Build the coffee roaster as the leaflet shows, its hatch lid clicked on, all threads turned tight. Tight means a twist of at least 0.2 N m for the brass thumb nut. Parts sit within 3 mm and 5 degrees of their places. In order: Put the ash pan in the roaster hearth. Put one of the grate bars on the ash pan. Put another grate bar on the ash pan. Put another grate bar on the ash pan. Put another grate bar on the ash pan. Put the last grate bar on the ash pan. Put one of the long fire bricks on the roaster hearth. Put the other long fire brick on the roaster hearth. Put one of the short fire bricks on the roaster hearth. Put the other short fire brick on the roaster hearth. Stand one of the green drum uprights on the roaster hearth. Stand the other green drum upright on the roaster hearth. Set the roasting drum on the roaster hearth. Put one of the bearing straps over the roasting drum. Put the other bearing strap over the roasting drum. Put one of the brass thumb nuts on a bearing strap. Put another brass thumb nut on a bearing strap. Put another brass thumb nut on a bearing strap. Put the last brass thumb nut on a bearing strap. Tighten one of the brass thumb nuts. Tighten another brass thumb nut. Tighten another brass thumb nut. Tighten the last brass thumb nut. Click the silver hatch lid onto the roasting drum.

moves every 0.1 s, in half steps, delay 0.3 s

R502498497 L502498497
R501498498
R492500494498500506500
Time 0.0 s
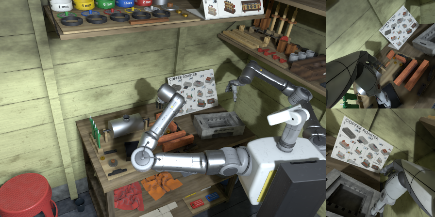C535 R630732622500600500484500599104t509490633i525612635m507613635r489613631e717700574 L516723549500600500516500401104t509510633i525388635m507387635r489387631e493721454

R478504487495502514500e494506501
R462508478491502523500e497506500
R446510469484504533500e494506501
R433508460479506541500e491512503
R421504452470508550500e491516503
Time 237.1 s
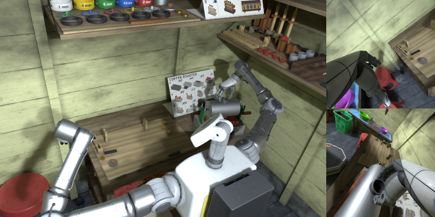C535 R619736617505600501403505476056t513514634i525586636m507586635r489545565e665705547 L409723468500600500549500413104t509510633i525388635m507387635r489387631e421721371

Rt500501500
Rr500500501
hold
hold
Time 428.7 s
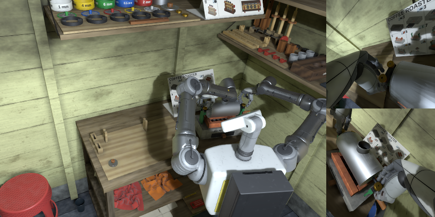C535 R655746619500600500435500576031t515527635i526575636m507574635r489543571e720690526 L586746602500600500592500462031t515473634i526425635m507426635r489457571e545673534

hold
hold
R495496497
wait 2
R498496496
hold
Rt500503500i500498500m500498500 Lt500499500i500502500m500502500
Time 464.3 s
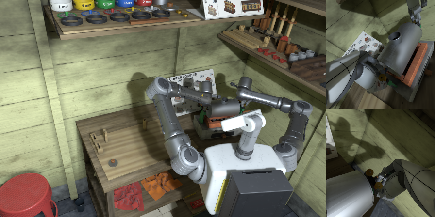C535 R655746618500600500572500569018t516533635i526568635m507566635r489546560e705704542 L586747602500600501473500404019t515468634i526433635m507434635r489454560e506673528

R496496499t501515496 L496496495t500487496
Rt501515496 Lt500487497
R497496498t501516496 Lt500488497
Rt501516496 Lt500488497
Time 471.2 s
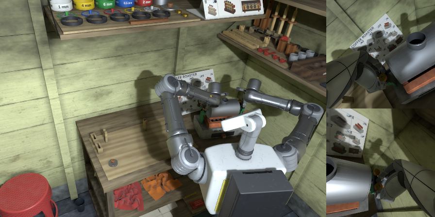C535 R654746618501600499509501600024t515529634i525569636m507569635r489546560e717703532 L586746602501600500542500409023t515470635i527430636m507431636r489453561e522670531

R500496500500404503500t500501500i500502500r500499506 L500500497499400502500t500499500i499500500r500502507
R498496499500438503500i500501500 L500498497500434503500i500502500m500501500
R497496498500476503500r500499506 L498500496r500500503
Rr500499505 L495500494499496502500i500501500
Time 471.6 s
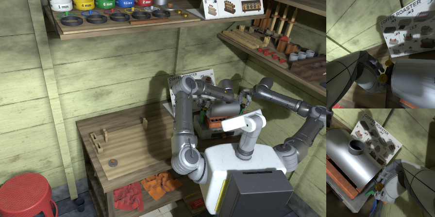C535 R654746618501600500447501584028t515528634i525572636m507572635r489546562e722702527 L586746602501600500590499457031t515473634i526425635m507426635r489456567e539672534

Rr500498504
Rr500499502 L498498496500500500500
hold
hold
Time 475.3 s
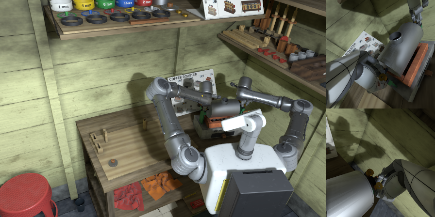C535 R655747619500600500573500569018t516532634i526566635m506567635r489547560e704702542 L586747602500600501475501403018t516467634i526432636m507434635r489454560e506674529

R498498496500448500500 L500498497500448500500
R500498497500414500500t500499500i500501500m500501500 L501498496500414500500i500499500m500499500e572486516
R502498497500400500500i500501500m500501500e564500450 L502498497500400500500t500500499i500499500m500499500
R502498497500398500500t500497500i500503500m500503500 L501498498499398502500t500503500i500496500m500497500
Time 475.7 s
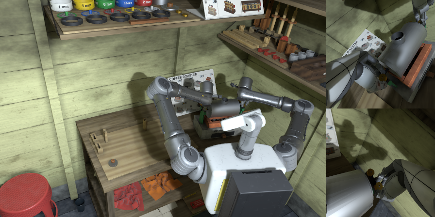C535 R654747618500600500559500581022t515530634i526568636m506569635r489547560e708702539 L586746602501600500492500400021t515469634i526431636m507432636r489454560e509672529

R500496497500398503500i500503500 L497498498499396502500m500497499e611502519
R498498499500398503500t500499500i500503500r500499501 L497500498499396502500
R498496499500398503500i499503500m500501500r500498505 L497498498500396503500t500501500m500497500r500502505
R498496499500408503500m501501500r500497507 L498500496499406502500t500499500
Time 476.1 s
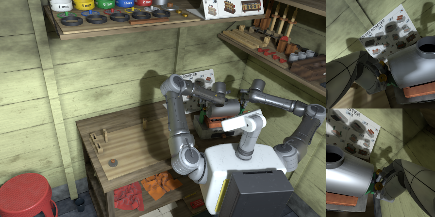C535 R655747618501600499487501599027t515528634i526570636m506571635r489547560e720702529 L586746602501600500563499422027t515471634i526428636m507429636r489454560e529670533

R498494499500446503500r500498507 L499500494499444502500m500499500r500501506e566526507
R497496498502482501500r500499505 Lr500501506
Rr500500504 Lr500501506
R496494495
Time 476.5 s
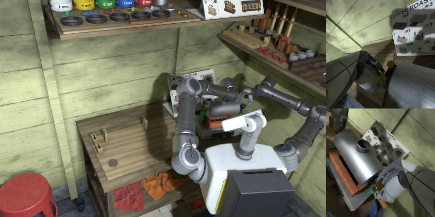C535 R655747619500600500432500574028t515528634i526573636m507572635r489544567e722702528 L586747602501600500597499474029t515472634i526427636m507427635r489456565e547675535

Rr500500502
hold
hold
Rt501503500i500497500m500498500 L498498496500498500500t500498500i500504499m500502500
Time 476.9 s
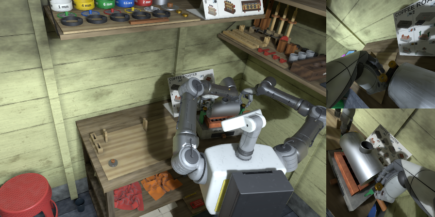C535 R654746618500600501431500573028t515528634i525573636m507572635r489544570e722702528 L586746601500600500597500475028t515471634i526427636m507427635r489457571e547675535

Rt501506500i500494500m500495500 L498498496t501495500i500507499m500505500
hold
Rt500500499i500494500m500495500 Lt501496500m500505500
Rt500499500i500494500m500500499 Lt500501500i499499500m500505500
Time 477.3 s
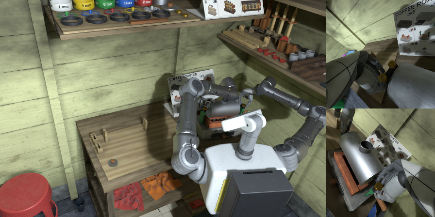C535 R654746618500600500432500573024t515530634i526571636m507571635r489544571e722702528 L586746602500600500597500476024t515470634i526430635m507429635r489457571e548675535

Rt501506499i500497499m500498499 Lm500505500
Rt501513497i499497498m500496498r500500498 Lt500496499i499501500m500500499
Rt502516496i499497498m500495498r500500497 Lt501489497i500504499m500501498r500500499
Rt501513497r500500497 Lt501487497i500505499m500502498r500500497
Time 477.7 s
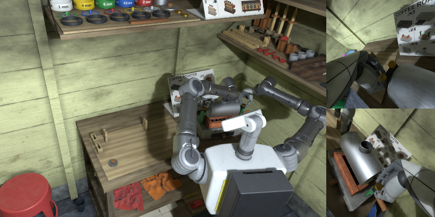C535 R654746619500600500432500573021t515530635i526566636m507568635r489544571e722702528 L586746602500600500597500476021t515470635i526431635m507434636r489457571e548675535

Rt501511497r500500497 Lt501490498m500504499
R498498499500512500500t501511497r500500497 L497498498500514500500t501490498i499505499r500500497
R498498499500552500500t501511497r500500497 L496498499500554500500t501490498m499505499r500500497
R498498496500588500500e496488502 L496498499501588498500t501489497i499506498r500500497
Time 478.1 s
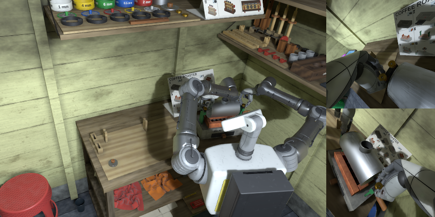C535 R655746618500600500432500573019t516533634i526567635m507568635r489544568e722702528 L586747602500600500597500476019t516467634i526432635m507433635r489457568e548675535

R495498497500602500500t501512497i499495499m499494499r500501497 L495498497501604498500t501487497m499505498r500499497
R494498498500604500500t501514496m499493498 L497498498501606498500t501486496i499507498r500499497e399490488
R497498498501604498500t501515496i499494498m499492497r500501497 L498498499501608498500t501485496r500499497
R498498499501604498500t501515496i499494498r500501497 L500498497501608498500t501486496r500499497e398514485
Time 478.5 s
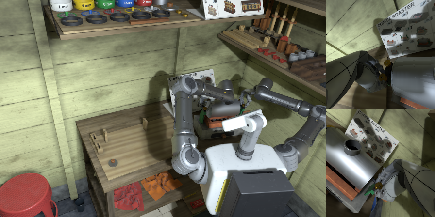C535 R655746618500600499480501598019t516533634i526567635m507569635r489544565e721700528 L586746602500600500569500428018t516468634i526432635m506434635r489456565e532671533

R497498498501604498500t501515496 L498498496501606498500t501486496
R497498498500592497500t501515495r500501498 L498498496501594498500t501486496i499508498r500499498
R497496498500554497500t501515495 L497496498501554498500t501487496r500498499
Rt501515495r500501500 L500496497t501487496
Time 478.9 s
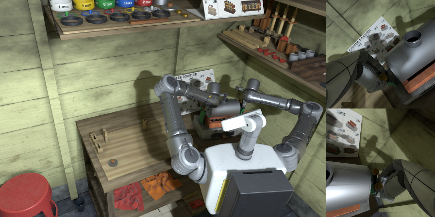C535 R655747619499600501555500584018t516533634i526566635m506568635r489546561e710701538 L586747602499600500497500400018t516467634i526432635m506434635r489455561e511672530

R502498494t501515496 Lt501487496
Rt501515496 Lt501487496
Rt501515496 Lt500487496
Rt501515496 Lt500487496
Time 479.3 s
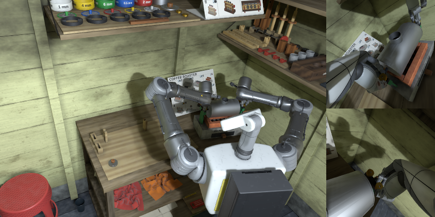C535 R655747619500600501573500569018t516533634i526566635m506568635r489547560e704702542 L586747602500600501473501404018t516467634i526432636m506434635r489453560e506674529

R495496497t501515496 L498496496t500487496
R495496497t501515496 L499496494500502500500t500487496
R496496495t501515496 Lt500487496
Rt501514496 Lt500487496i498509497
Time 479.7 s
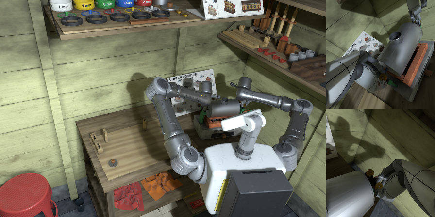C535 R654747619500600500573500569018t516533634i526566635m506568635r489547560e704701542 L586747602500600501473501404018t516467634i526432636m506434635r489453560e505674529

Rt500514496 Lt500487496m501505498
Rt500512496 Lt500488497i498508498
R498496496500498500500t500506499i499497499m500497499 L498496496500496500500t500495499i500503499m500502499
R497496498500492500500t500499500i500501500m500501500 L500496497500492500500t500499500i501500500m499500500
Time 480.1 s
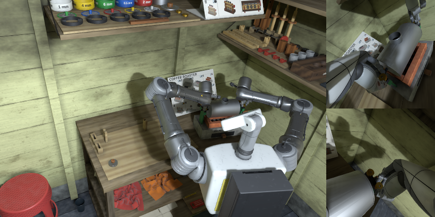C535 R654747618500600500573500569018t516533634i526567635m506569635r489547560e704701542 L586747602500600500473500404018t516467634i526432636m506434635r489453560e505674528

R497496498500464500500e523496484 L500498497498464499500t500501500i501499500m499499500e531492507
R500498497500426500500i500501500m500501500 L500498497498426499500i500499500
R503498495500404500500t500499500i500501500 L501498496500402500500t500501500i500499500m500499500
R505498496499398502500t500498500i500502500m500501500 L502498497502396501500t500501500i500498500m500498500e603488520
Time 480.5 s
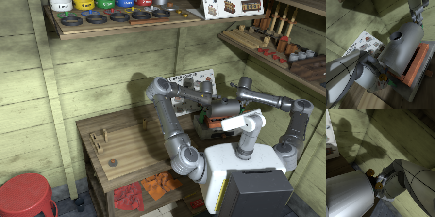C535 R654746619500600500568500573021t516532634i526568635m506570635r489547560e705701541 L586746602500600500479500402020t515468634i526431636m506433635r489453560e506674529

R501498498499398502500t499496500i500503500m500504500 L498498499500394503500t500503500i500496500m500497500
R498496499500398503500t500497500i500503500e537498465 L497498498499394502500t500502500
R498496499500398503500i500503500m500502500r500498504 L497500498499396502500m500497500r500502503
R498496499502400501500m500499500r500499506 L497498498499396502500i499500500r500503507e612534515
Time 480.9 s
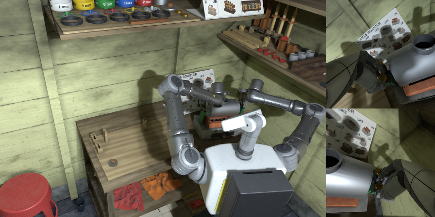C535 R654747618501600499505501600024t515531634i526570636m506571635r489547560e717701532 L586746602501600500548500412023t515469634i526429636m506431635r489453560e521670531

R498496499503428502500r500499506 L498498496499426502500m501499500r500503507
R498496499502470504500r500499505 L499500494500470503500r500501507
Rr500498504
R496494495500500500500r500499504 Lr500500503
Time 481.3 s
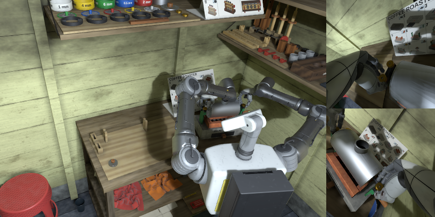C535 R654747619501600500434500575029t515528634i526573636m506573635r489545566e722701528 L586746602501600500596499472028t515471634i526426636m506427635r489456566e546674535

hold
Rr500500501 L498498499
Rt500502500i500497500m500498500r500500501 Lt500498500i500503500m500502500
Rt501505500i500494500m500495500 Lt501495500i500506500m500505500
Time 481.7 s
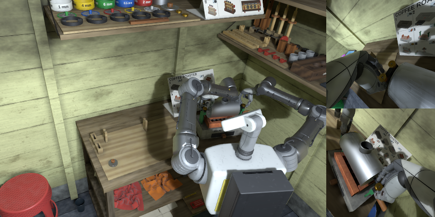C535 R654746618500600501431499573028t515528634i526573636m506573635r489544571e722701527 L586746601500600501597500475028t515471634i525427636m507427635r489456571e547675535

Rt501505500 Lt501495500i500506500m500505500
Rt500500499i500494500m500495500 Lt501495500i500506500m500505500
Rt500499500i500494500m501500500 Lt500501500i500501500m500505500
Ri500494500 Li500501499m500503499
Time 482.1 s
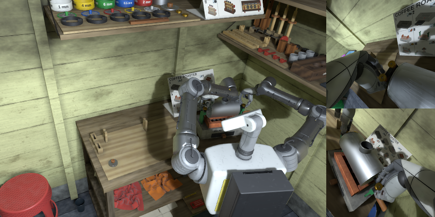C535 R654746618500600500432500573023t515530634i526569636m506570635r489544571e722701527 L586746602500600501597500475022t515469634i525430636m507430636r489456571e547675535

Rt500503499i499499499m500498499 Lt501492498i500505499
Rt501510498i499498499m500495499r500500498 Lt502485496i499507498m500503498r500500497
R500498497500510500500t501510498r500500497 L498498496500508500500t501488497i499505499m500501499
R500498497498546499500t501508499r500500497 L497498498500544500500t501488497i499506498m500503499r500500497
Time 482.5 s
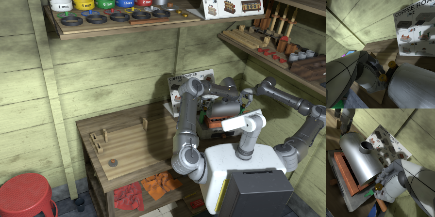C535 R654746618500600501432500573021t515529634i526564636m507569635r489544571e722701528 L586746602500600501597500475020t515470635i526433636m507434635r489456571e547675535

R498498496498580499500t501509498i499496499m499495498r500500497 L497498498500582500500t501488497i499507498r500500497
R495498497501598498500t501510497i499495498m499494497r500500497 L495498497500602500500t501487497i499508498m499504499r500500497e408478489
R495498497501604498500t501511497m499493497r500500497 L495498497501606498500t501485496m499504498r500500497
R497498498501604498500t501513496i499494498r500500497 L498498496500606497500t502484496i499509497m499505498r500499497
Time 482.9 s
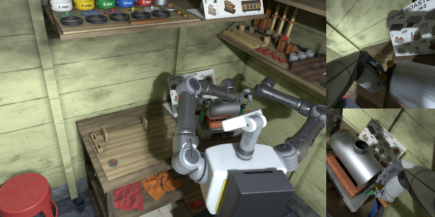C535 R655746618500600499458501591019t515532634i526565636m507568636r489544568e722700527 L586746602500600500584500446019t515468634i526433636m507434635r489456567e539672534

R498498499501604498500t501513496m500493497r500501497e439500553 L500498497498606499500t502484496m500505498r500499497e398512485
R497498498501604498500t501513496r500501497 L500498497501608498500t501485496i498510497r500499497
R498496496501598498500t500512497m500492497r500501497 L499498494501600498500t501485495e420524486
R496496495500562497500t500512497 L498496496501562498500t501485496r500499498
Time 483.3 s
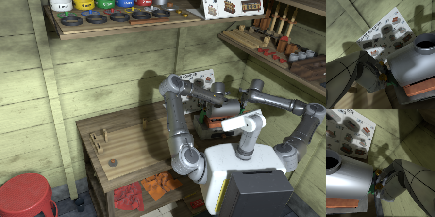C535 R654747619499600500534500594018t516532634i525565635m507568635r489544564e714700534 L586746602499600499521500402018t516467634i526433636m506435635r489455563e517671531

Rt500512497r500501498 L500496497502524497500t501485496
R501496496498504499500t500512497 Lt501485496r500499499
Rt500512497r500501499 Lt501485496
R498496496500500500500t500508498i499496499m500494498 Lt501485496
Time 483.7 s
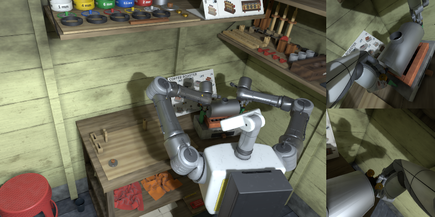C535 R654746619500600500573500569018t516532634i526565635m507568635r489545561e704700541 L586746602500600501473501404018t516467634i526432636m507434635r489454561e506673528

Rt500507498m500495498 L498498496t501489497i499508498m500503499
R498498496500496500500t500502499i500499499m500498499 L498498496500496500500t500496499i500503499m500501499
R498498496500486500500t500499500i500500499m499500500 L498498496500486500500t500501500i500499500m500499500
R501498496500452500500i500501500m500501500 L501498496497452500500
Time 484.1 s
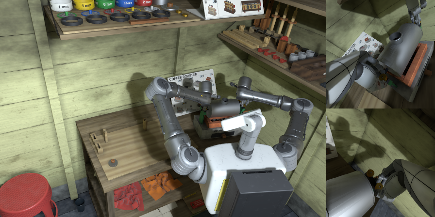C535 R654746619500600500573500569019t516532634i525565636m507568635r489546560e704700542 L586746602500600501473501404018t516467634i526432636m507434635r489454560e505674528

R501498496500418500500m500501500e557498460 L501498496497416500500t500501500i499499500m500499500e573484517
R502498497500402500500t500499500i500501500m500501500 L502498497500400500500t500501500i500499500
R502498497499398502500t500497500i500502500m500503500 L501498498502396501500t500502500i500497500m500498500e606490520
R500498497500396503500i500502499 L498498499500396503500t499504499i500495499m500495499r500501503
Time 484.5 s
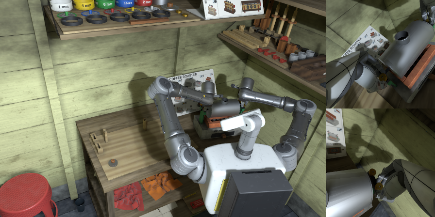C535 R654747618501600500546500589022t515530634i526568636m507570635r489546560e711700536 L586747602501600499507499400022t515469635i526430636m507432636r489454560e513672530

R500496497500396503500 L497498498499396502500t500503499i500496499r500502506
R498496499502398501500t500501500i500503500m500501500r500499503 L498498496499396502500t500501500i500499500m500497500r500503507e612524515
R497496500502406501500t500501500i500503500r500498505 L498498496499402502500i500501500r500502507
R498494499502440504500r500499506 L500498497499438502500
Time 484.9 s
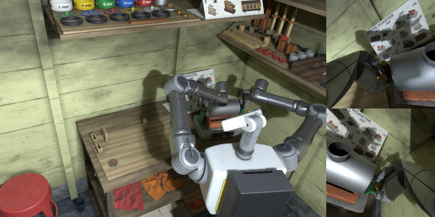C535 R655747618501600499470501595027t515528634i526570635m507572635r489546560e721700528 L586746602501600500575499434029t515472634i526426635m507427635r489455563e534671534

Rr500499505 L498500496r500500503
Rr500499505
R496496495 L496496495r500500501
hold
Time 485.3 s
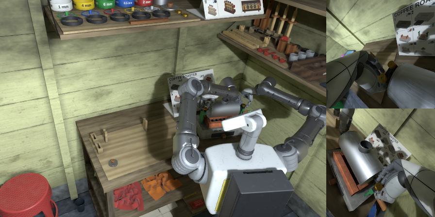C535 R655747619500600501431499573028t515529634i526573635m507573635r489545566e722700527 L586747602501600500597499475029t515472634i526427636m507427635r489457570e546675535

Rr500500501
R500500500 L498500499
R503502500r500500501 L498500499
Rr500500501 L498500499
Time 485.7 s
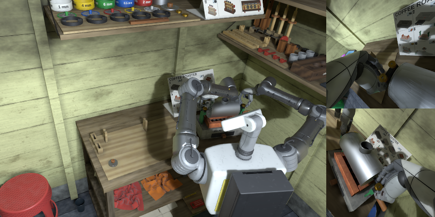C535 R654746618500600501432499573028t515529634i526573635m507573635r489544570e722700527 L586746602501600500597499475029t515472634i526427635m507427635r489457571e547675535

hold
hold
Rt500502500i500499500m500498500 Lt501497500i500502500m500502500
Rt501505500i500496500m500495500 Lt501494500i500505500m500505500
Rm500495500 Li500505500m500505500
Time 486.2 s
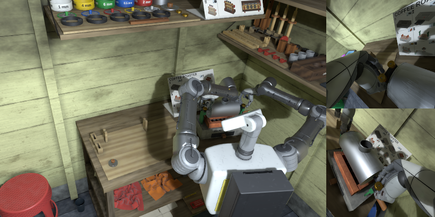C535 R655747619500600500432499573028t515529634i526573635m507573635r489544571e722701527 L586747602501600500597499475029t515472634i526427635m507427635r489457571e547675535

Rt501504500i500496500m500495500 Lt500499500i500505500m500505500
Rt500499500i500501500m500494500 Lm500505500
Rt500504499i499498500m500498499 Lt501495499i500502499m500501499
Rt501510497i499496499m500497498r500500498 Lt501488497i499503498m500502498r500499499
Rt501512497i499495499m500497498r500500497 Lt502483495i499505498m500504497r500500497
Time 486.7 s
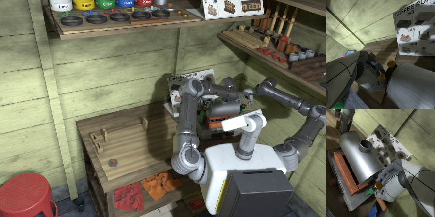C535 R655747619500600501432499573022t515530635i526570635m507567636r489544571e722701527 L586747602501600500597499475021t515470635i526432636m507433636r489457571e547675535

R498496496498508499500t501509498i500497499r500500497 L500498497502508501500t502483495i499507498m500506497
R497496498498544499500t501509498i499496499m500496498r500500497 L497496498502544501500t501485496r500500497
R497498498501580498500t500509498r500500497 L496496499500582500500t501486496m500507498r500500497
R495496497501598498500t501511497i499495498r500500497e488494511 L495498497500600500500t501486496i498508498r500500497e408478489
R495496497503602500500t501512497m500496499r500501497 L495498497501606498500t501486496r500499497
